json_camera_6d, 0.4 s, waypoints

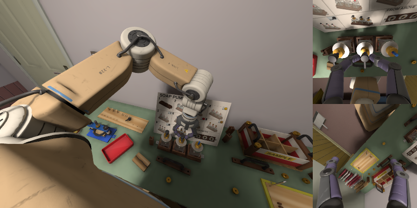R 407 243 125, 0 74 67, -38 -62 69, 126, tips 0 -74 146, 0 74 147. L 134 160 526, 0 74 67, 95 21 -23, 20, tips 0 18 144, 0 -19 145. Base. Head 38 42. Camera 621, 0 -74 -67
{"right": {"position": [0.407, 0.243, 0.125], "rotation": [-0.924, 0.259, -0.280, -0.382, -0.618, 0.687], "gripper": 0.126, "thumb": [0.000, -0.074, 0.146], "index": [0.000, 0.074, 0.147]}, "left": {"position": [0.134, 0.160, 0.526], "rotation": [0.311, -0.639, 0.704, 0.951, 0.206, -0.232], "gripper": 0.020, "thumb": [0.000, 0.018, 0.144], "index": [0.000, -0.019, 0.145]}, "base": [0.000, 0.000, 0.000], "head": [0.656, 0.734]}

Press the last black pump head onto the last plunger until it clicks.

{"right": {"position": [0.408, 0.243, 0.125], "rotation": [-0.921, 0.264, -0.287, -0.390, -0.612, 0.688], "gripper": 0.126, "thumb": [0.000, -0.074, 0.146], "index": [0.000, 0.074, 0.147]}, "left": {"position": [0.111, 0.121, 0.511], "rotation": [0.301, -0.641, 0.706, 0.954, 0.203, -0.222], "gripper": 0.023, "thumb": [0.000, 0.020, 0.145], "index": [0.000, -0.021, 0.146]}, "base": [0.000, 0.000, 0.000], "head": [0.656, 0.734]}
